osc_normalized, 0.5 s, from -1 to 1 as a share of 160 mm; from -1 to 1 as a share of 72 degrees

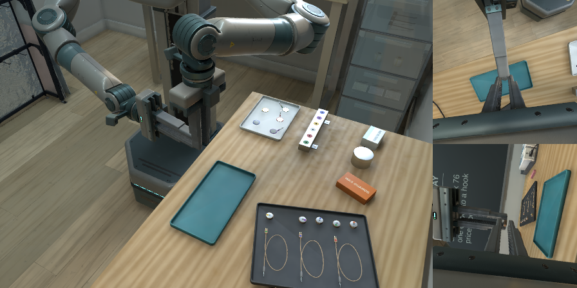R 577 467 146, 17 99 0, 0 0 -100, 15. L 582 493 154, 0 0 -100, -99 17 0, 16. Camera 1120 831 721, -65 -36 -67, -48 88 0

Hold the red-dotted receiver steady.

[-0.001, 0.001, 0.001, 0.000, 0.000, 0.000, 1.00, 0.001, -0.004, 0.001, 0.000, 0.000, 0.000, 0.54]
